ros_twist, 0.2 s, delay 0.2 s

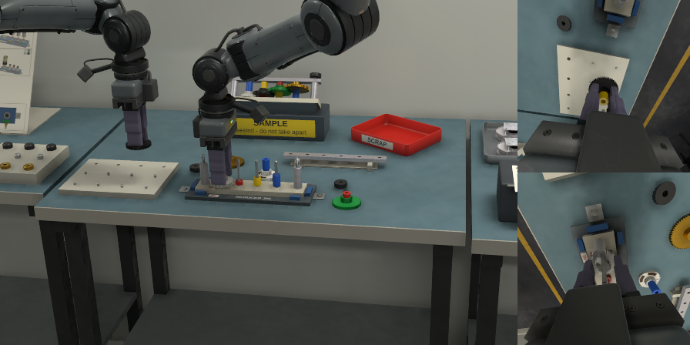R 354 42 40, 0 0 -100, 100 0 0, 34. L 355 207 109, 0 0 -100, -100 0 0, 18. Base. Camera -1122 -388 693, 89 22 -39, 22 -98 -4

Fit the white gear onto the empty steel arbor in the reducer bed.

right_twist: {linear: {x: 0.000, y: 0.000, z: 0.064}, angular: {x: 0.00, y: 0.00, z: 0.00}}
right_gripper: {position: 0.034}
left_twist: {linear: {x: 0.000, y: 0.000, z: 0.000}, angular: {x: 0.00, y: 0.00, z: 0.00}}
left_gripper: {position: 0.000}
cmd_vel: {linear: {x: 0.000, y: 0.000}, angular: {z: 0.00}}
